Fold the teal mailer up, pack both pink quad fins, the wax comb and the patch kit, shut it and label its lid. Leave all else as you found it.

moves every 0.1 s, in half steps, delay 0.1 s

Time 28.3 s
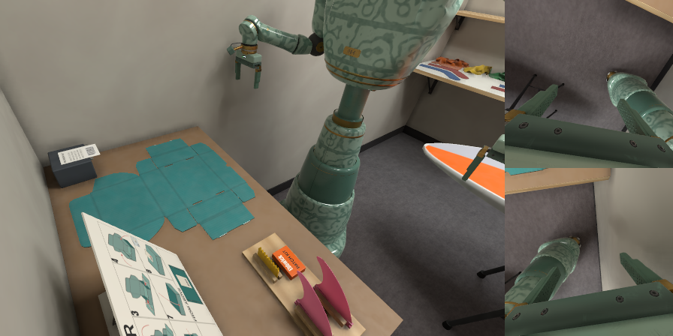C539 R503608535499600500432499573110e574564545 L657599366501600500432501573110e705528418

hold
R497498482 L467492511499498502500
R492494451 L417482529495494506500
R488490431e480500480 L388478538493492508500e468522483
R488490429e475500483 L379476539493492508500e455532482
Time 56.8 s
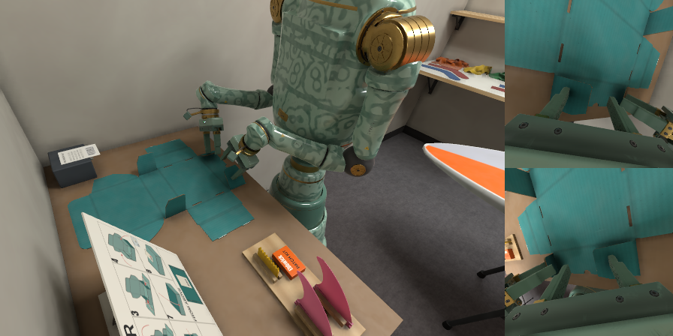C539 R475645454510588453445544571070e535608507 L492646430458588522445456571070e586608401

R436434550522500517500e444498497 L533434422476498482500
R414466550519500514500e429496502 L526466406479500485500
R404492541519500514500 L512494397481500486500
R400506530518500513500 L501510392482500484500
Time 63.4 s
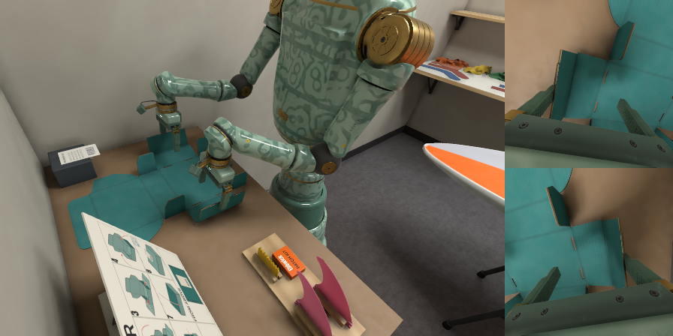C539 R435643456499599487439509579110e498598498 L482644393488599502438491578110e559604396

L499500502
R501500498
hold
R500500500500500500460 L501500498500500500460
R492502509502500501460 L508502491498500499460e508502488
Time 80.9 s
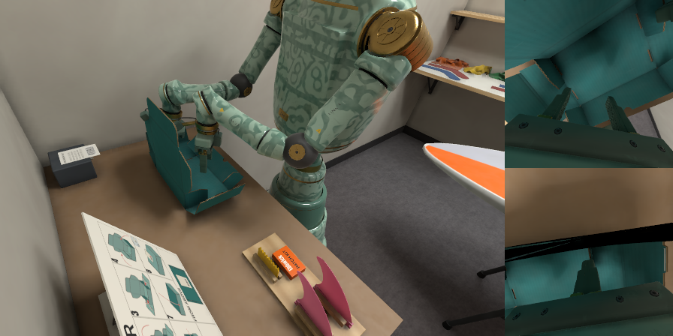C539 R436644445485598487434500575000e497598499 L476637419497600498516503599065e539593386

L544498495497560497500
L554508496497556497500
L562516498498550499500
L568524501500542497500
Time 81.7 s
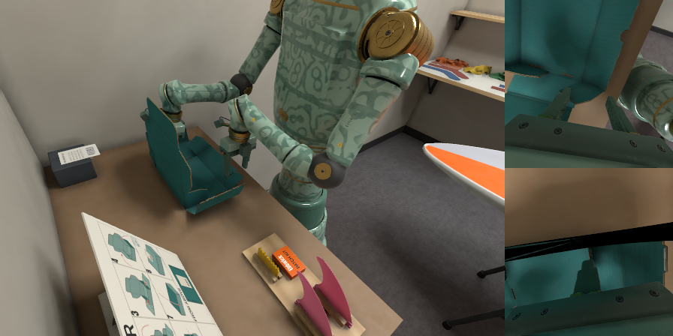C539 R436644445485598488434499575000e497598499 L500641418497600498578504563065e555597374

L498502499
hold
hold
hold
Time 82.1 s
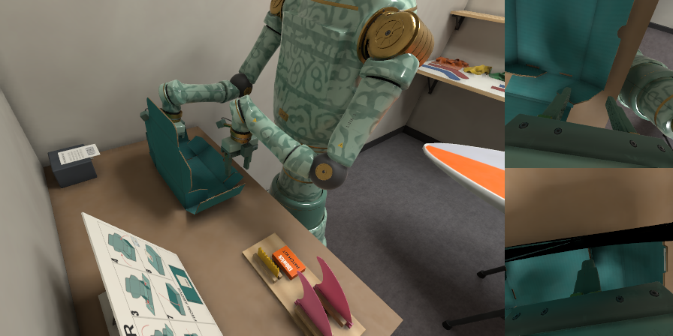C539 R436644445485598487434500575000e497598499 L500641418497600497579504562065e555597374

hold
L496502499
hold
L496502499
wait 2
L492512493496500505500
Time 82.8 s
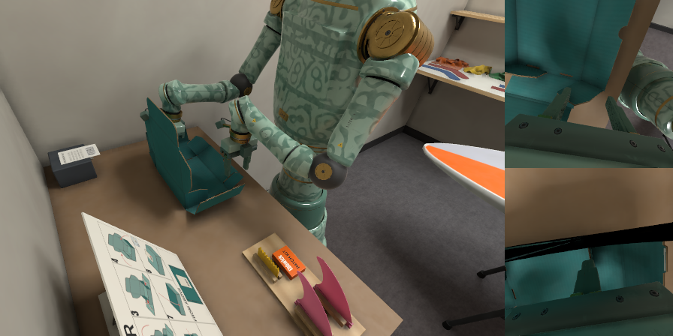C539 R436644445485598487434500575000e497598499 L500641418497600497578504562065e555597374

L486520488492500512500
L481508486
L474490481497500503500
L469486478
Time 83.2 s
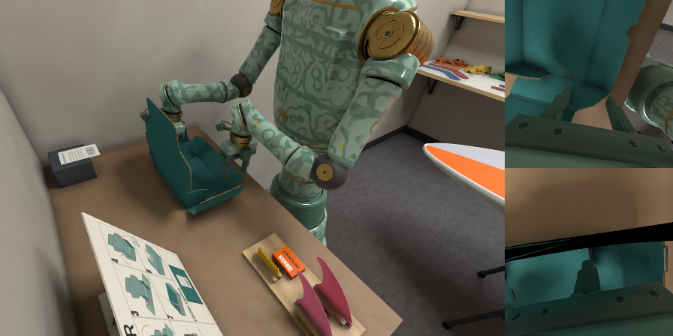C539 R436644445485598487434500575000e497598499 L498644416492600494578510562065e555598373

L466490476
L461490472501500498500
L458496472
L458500472501500498500
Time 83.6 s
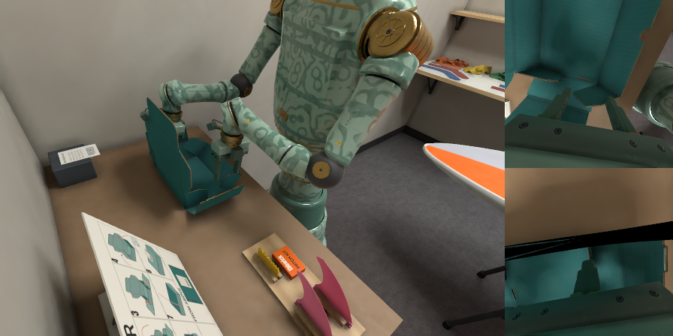C539 R436644445485598487434500575000e497598499 L491641411493600494578509562065e551595372

L463504476503500497500
L466510478504500495500
R498516499 L469516481504500493500
L473518485504500493500
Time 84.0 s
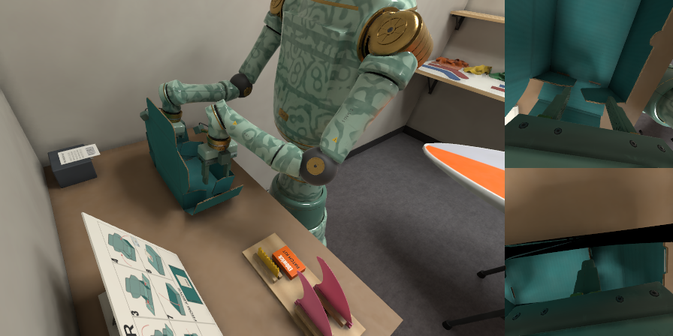C539 R436644445485598487434500575000e497598499 L483641406496600497578505562065e546592371

L481520489504502495500
L485520493503500497500
L490520494501500498500
hold
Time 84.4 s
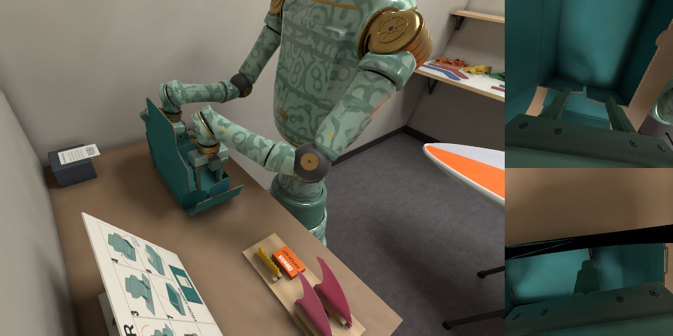C539 R436644445485598487434500575000e497598499 L478644403501600500579499562065e542590372

L498516499
hold
hold
R500500497
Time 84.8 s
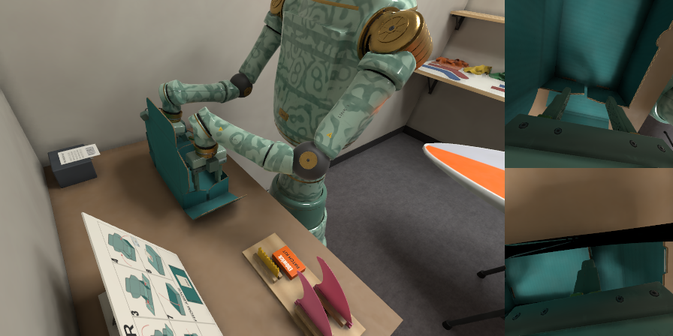C539 R436644445485598487434499575000e497598499 L478644403502600501579498561065e542590373

R500482500500502497500
R500458521500508500500
R499440547497514503500
R489438562499512502500e503506524
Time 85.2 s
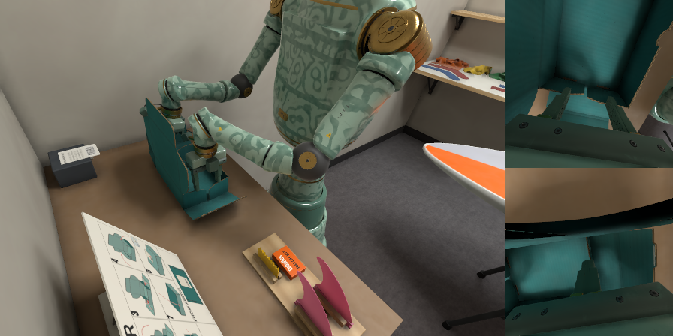C539 R436639447485598488436500577000e498598499 L478644402502600501579498561066e542590372

R471440567
R454462571498500499500
R447490573
R455522559495500496500
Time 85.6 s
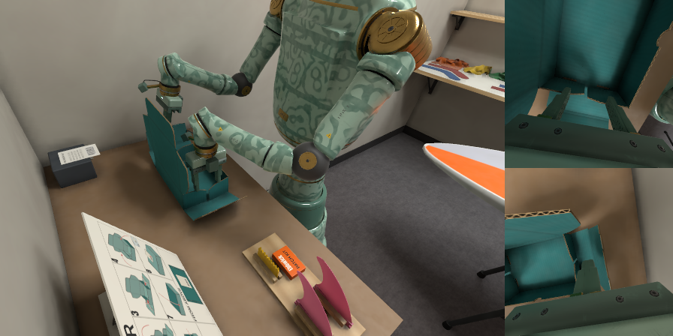C539 R431627461483598487440500580000e496598505 L478644402502600501579498561066e542590372

R468546533492502493500
R490554505488502490500
R509546484482500487500
R524524466479500487500
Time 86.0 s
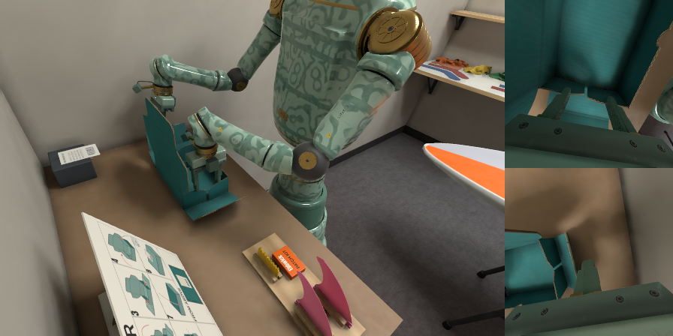C539 R424635469488598482441508580000e493597511 L478644403502600501579498561065e542590372

R532502454482500487500
R532488454487500491500
R528482458492500493500
R524486466
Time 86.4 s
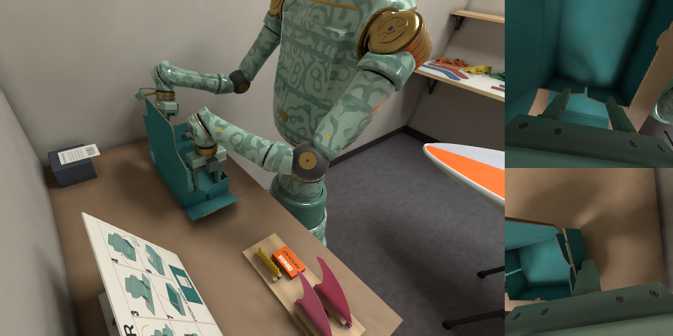C539 R432636460497595468442524578000e496598508 L478644403502600501579498561065e542590372

R519492472498500499500
R511496481
R505500491
hold
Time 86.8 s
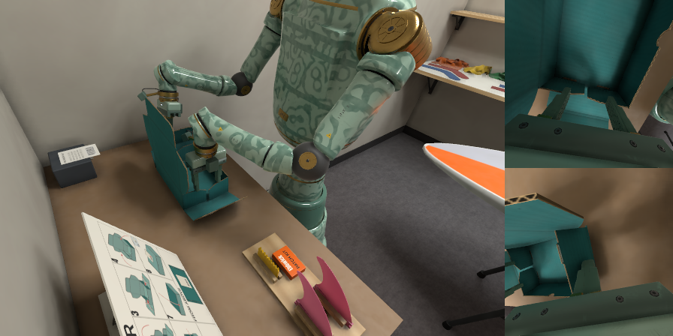C539 R435634455498594467442526578000e497599506 L478644403502600501579498561065e542590372

hold
hold
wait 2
R497502500
hold
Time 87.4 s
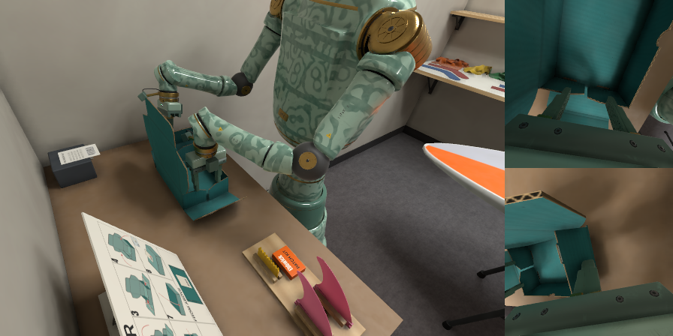C539 R436634455499594467442526577000e498599506 L478644403502600501579498561065e542590372

hold
hold
R506508487495500496540
R515514476488500492540
R518522473482500487540
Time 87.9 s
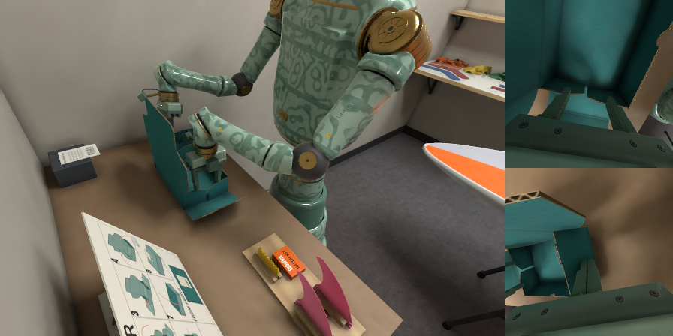C539 R436635454500594466443528577015e498599506 L478644403502600501579498561065e542590372

R517528475481500486520
R514536481490500494500
R512540484499502504500
R505538491507504517500
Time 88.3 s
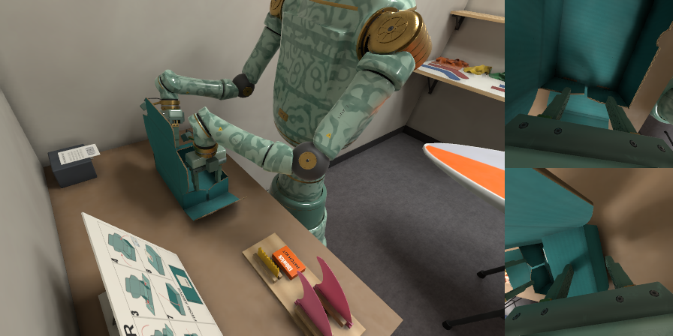C539 R440641449507589455445541573060e500600505 L478644403502600501579498561065e542590372

R500532497512504526500
R498522499512504526500 L500512500
R497518500509504521500 L498510499
R496516502507502519500 L498508499
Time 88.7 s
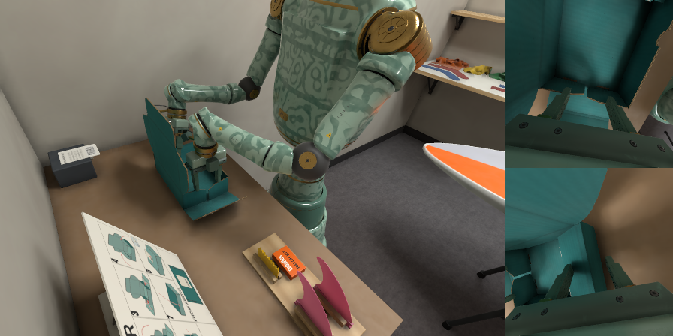C539 R440647447491591461443528577060e506603506 L478644403501600501579498561065e542590372

R496518502509502521500 L497508500
R496524502512502526500 L497504500
R495530503514502530500
R496532505511502528500 L498502499
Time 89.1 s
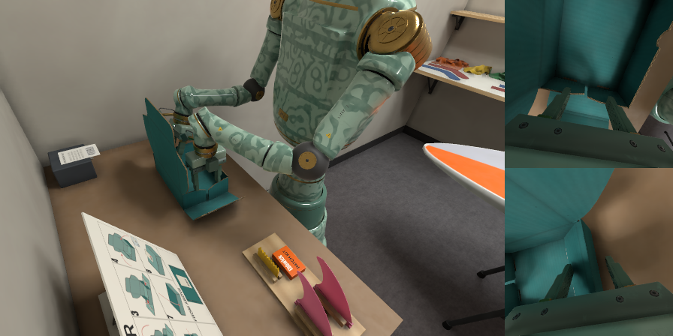C539 R440651447476591466441514579060e511604508 L477644403501600501579498561065e541590373

R496530505507500522500
R497520503505500512500 L500504500
R499506502502500504500
hold
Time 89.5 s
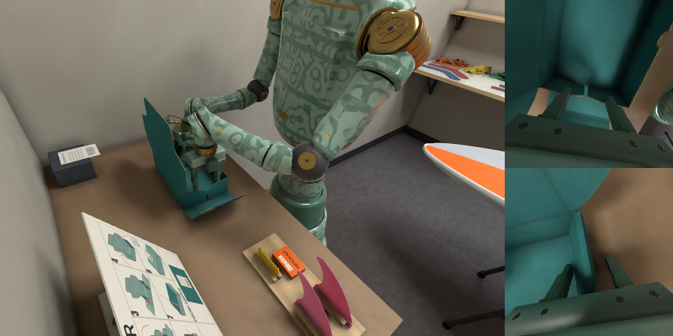C539 R439656448462588471440500580060e515606510 L477644402501600501579499562065e541590372

hold
R499500502500500500460
R499500502500500500460
R499500502500500500460
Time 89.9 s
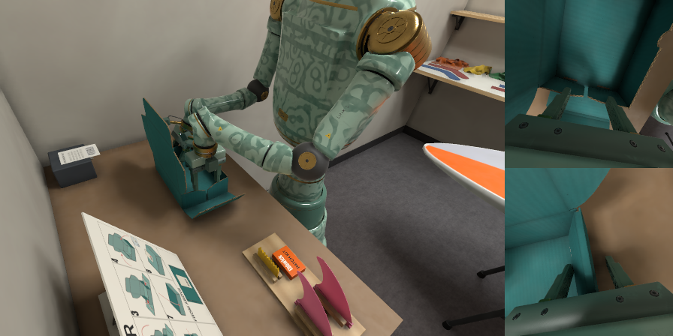C539 R439656448462588471440500580049e515606510 L477644402501600500579499562065e542590372

R499500502502500501480
hold
hold
hold
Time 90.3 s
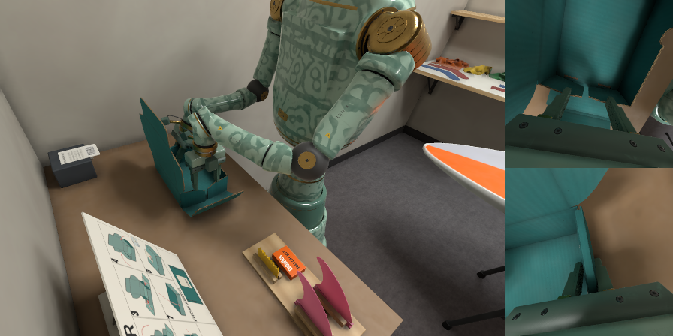C539 R439656448462588471441501581021e515605510 L477644402500600500579500562065e542590372

hold
hold
hold
hold
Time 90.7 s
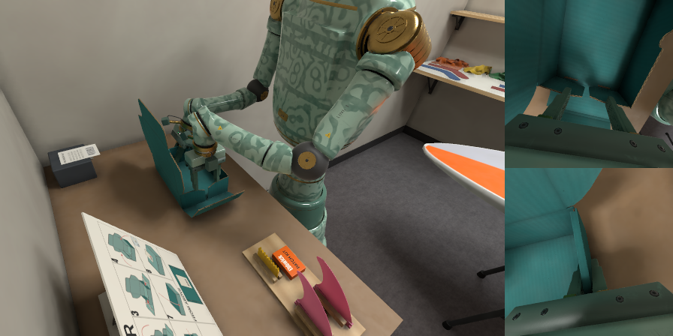C539 R439656448462588471441500581011e515605510 L477644402500600500579500562064e541590372

R502502494496498505500
R500506494495498506500
R500510494495500509500
R498514493494500510500
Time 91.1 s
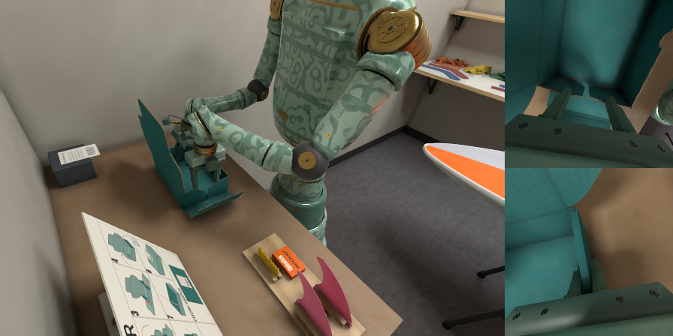C539 R439656448460587470440500580011e515605511 L477644402500600500579500562064e541590372

R498516493492498512500
R498520493492498512500
R498520493
R500522494493500508500
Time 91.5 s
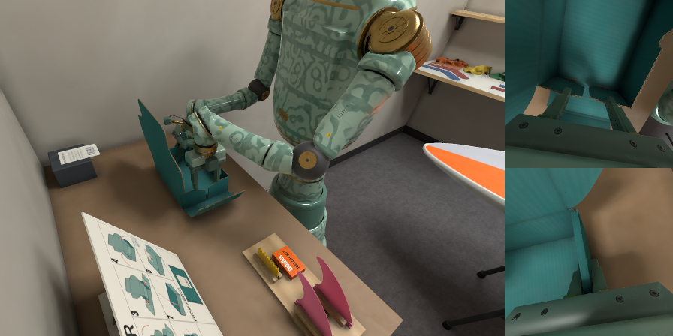C539 R438656448457585468441500580011e516606512 L477644402500600500579500562065e541590372

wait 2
R500524494495498509503
R500526494
R500528494
R500530494
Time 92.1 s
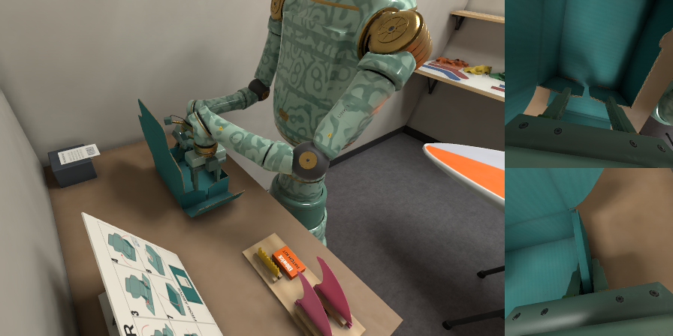C539 R438656448456584468440500580014e516606513 L477644402500600500579500562064e541590372

hold
hold
R503516500503502497505
R507504501509502489500
R504498498504502495500
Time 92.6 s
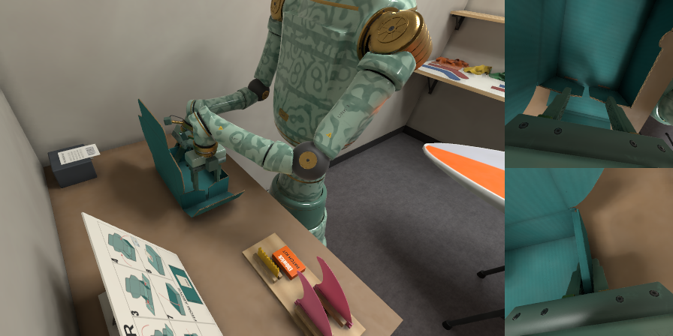C539 R439657448459586469440500580018e515606512 L477644402500600500579500562064e541590372

hold
hold
hold
hold
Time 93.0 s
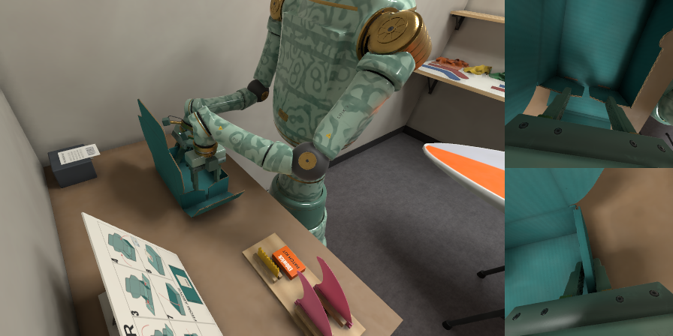C539 R439656448461588471441500580019e515606510 L477644402500600500579500562064e542590372

hold
hold
R499498502
hold
hold
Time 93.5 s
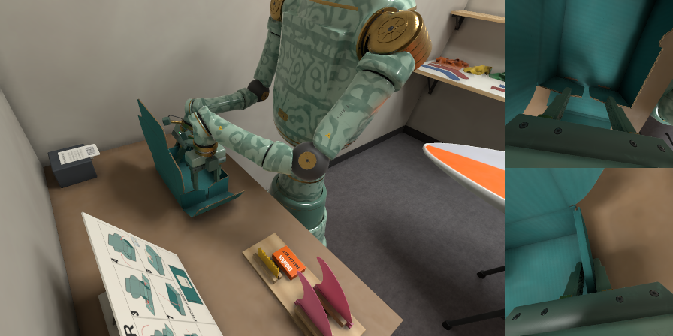C539 R439656448461587471441500580019e515606511 L477644402500600500579500562064e542590372

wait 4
L502510501500500500491
L502512501
L502512501
hold
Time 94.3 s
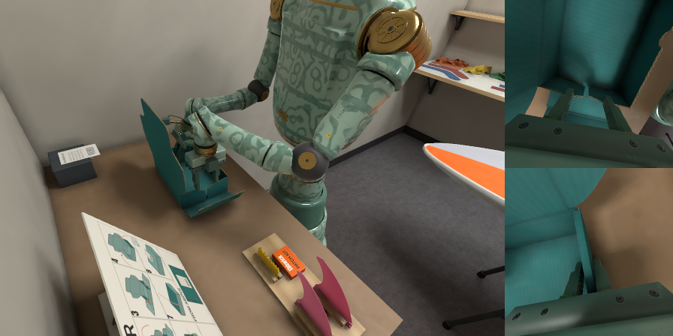C539 R439656448461587471441500580019e515606511 L477644402500600500579500562055e542590373

L503512500
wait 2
R500500500501500498489
hold
L503512500
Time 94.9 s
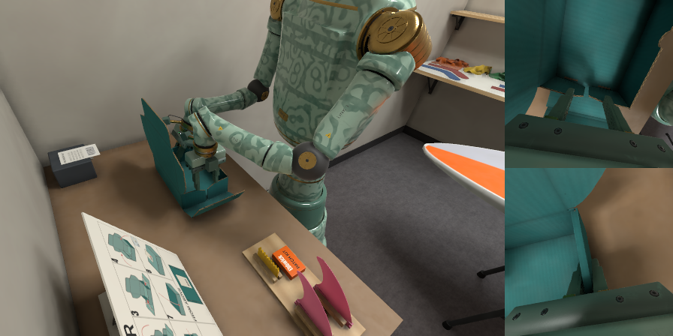C539 R439656449461588472441500581010e515606510 L477644402500600500579500562054e542590373

R501502496500498500497
hold
R501502496500498500497
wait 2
R501504496497498503503
R500508494495498506500
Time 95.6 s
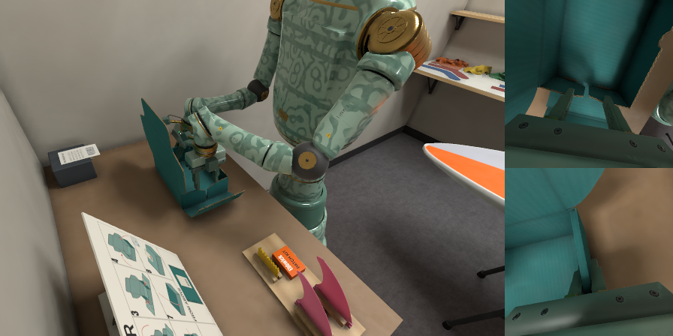C539 R439656449461588472441500581009e515606510 L477644402500600500579500562054e542590373

R498512493493498508495
R497512495493500508497
R498516496493500508500
R498518493492498509497
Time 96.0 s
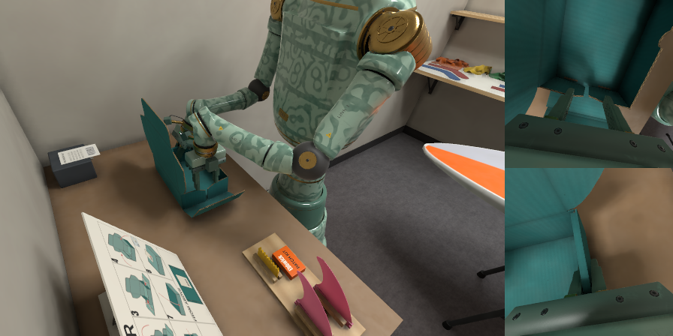C539 R438656448457585469441500581010e516606512 L477644402500600500579500562054e542590373

R500520494
hold
R501522496496498505495
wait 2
R500514494500498497500 L502494501500500500460
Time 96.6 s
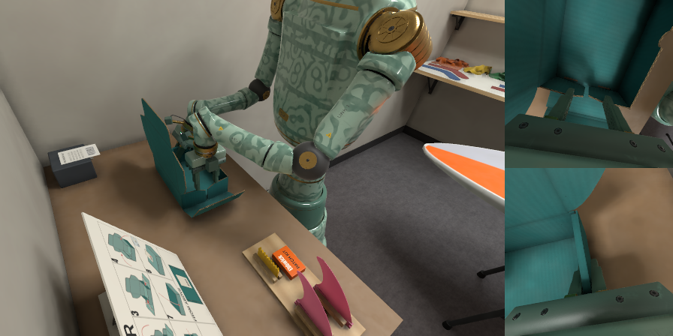C539 R438656448455584468441499581009e516606513 L477644402500600500579500562054e542590373

R500508494504498493500 L503478500500496500460
R500506494504498493500 L505468485496474507466e513504491
L514466472492450512500
L523468464495438515500
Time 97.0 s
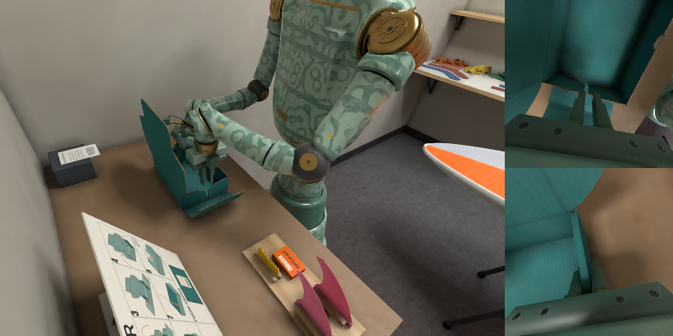C539 R438656447458585469440500580009e515606511 L477640401498600499573502568006e543590371

L528472458498434514500
L531474452501434511500
L533476452503436508500
L532482454505440507500
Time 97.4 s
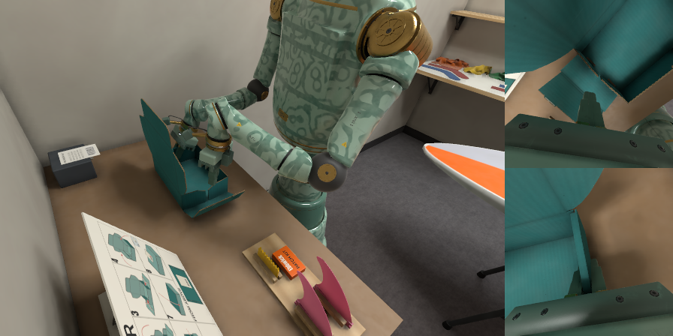C539 R438656447458585469440500580009e515606511 L483633392489599493531510594000e552592365

L521492470502462504500
hold
hold
R500500500500500500500 L500500500500500500500
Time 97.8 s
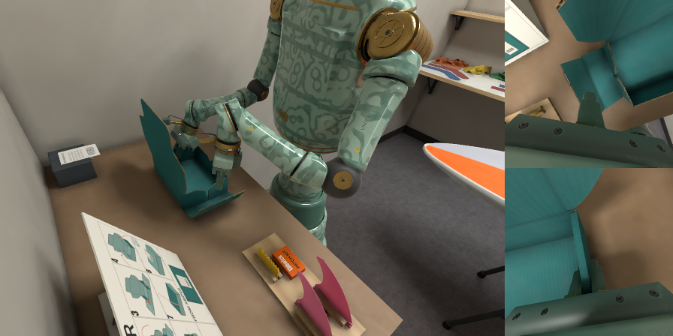C539 R438656447458585469440500580009e515606511 L488631386488599491502510600000e558593362

hold
hold
hold
hold
L504496498503470503500
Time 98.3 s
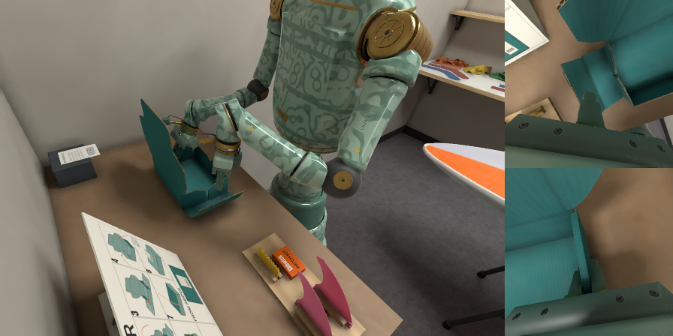C539 R438656447459585469440500580009e515606511 L488631386488599491502510600000e558593361

L509492492508442507500
L517496480508432509500
L522506466503434508500
L522528453501446508500
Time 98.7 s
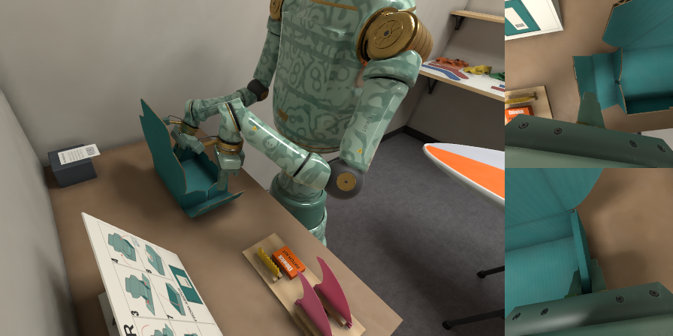C539 R438656447459585469440500580009e515606511 L491630383487599489461505592000e563594361

L521548452499460510500
L504550483508478512500
L484538518520494517500
L474510536529500522500
